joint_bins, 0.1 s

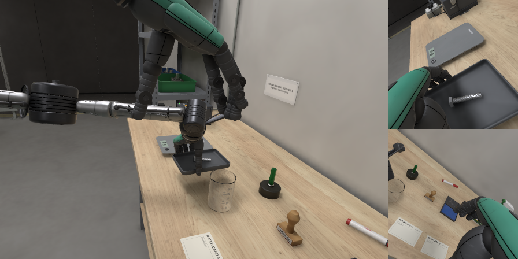R joints 105 19 -71 90 -114 99 -115, 511 7 349, 0 0 -100, 100 0 0, 96, tips 15 -12 123, 21 106 124, 4 106 125, -13 107 122, -28 104 102. L joints 76 26 -70 53 31 -97 117, 655 318 81, 21 1 -98, 3 -100 -1, 96, tips 0 11 121, 23 -111 120, 4 -110 122, -13 -109 119, -29 -106 101. Torso joints 323. Camera 426 -265 432, 32 87 -37, 94 -32 6

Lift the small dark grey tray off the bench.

128 128 128 128 128 128 128 255 128 128 128 128 128 128 128 128 128 128 128 128 128 128 128 128 137 129 144 130 129 118 243 128 128 128 128 128 128 128 128 128 128 128 128 128 128 128 128
